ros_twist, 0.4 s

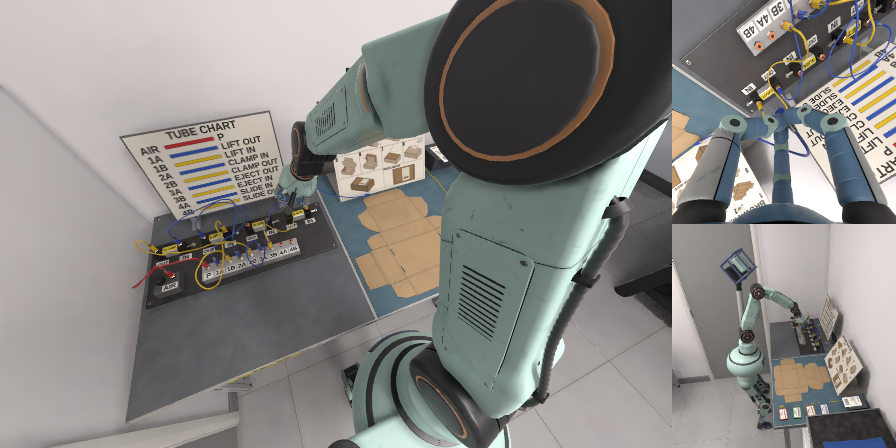R 504 152 240, 39 23 -89, 77 44 46, 0, tips 0 -4 139, 10 2 143, -10 2 143. Base. Head -20 53. Camera 38 185 709, 56 -21 -80, -34 -94 0

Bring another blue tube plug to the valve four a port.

twist: {linear: {x: -0.022, y: 0.083, z: -0.076}, angular: {x: 0.24, y: -0.31, z: 0.66}}
gripper: {position: 0.026}
thumb: {thumb_x: 0.000, thumb_y: 0.000, thumb_z: 0.000}
index: {index_x: 0.000, index_y: 0.000, index_z: 0.000}
middle: {middle_x: 0.000, middle_y: 0.000, middle_z: 0.000}
cmd_vel: {linear: {x: 0.000, y: 0.000}, angular: {z: 0.000}}
head: {pan: 0.00, tilt: 0.00}
